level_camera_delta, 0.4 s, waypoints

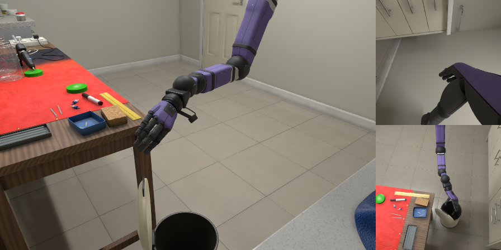R -119 401 631, -68 65 -35, 16 -33 -93, 93, tips 15 -10 122, 21 103 119, 4 105 123, -13 105 119, -28 102 98. Camera 1187, 0 47 88, 100 0 0

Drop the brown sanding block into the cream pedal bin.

R477469540473504456500t500503500i500500500m500499500r500498500l500499501
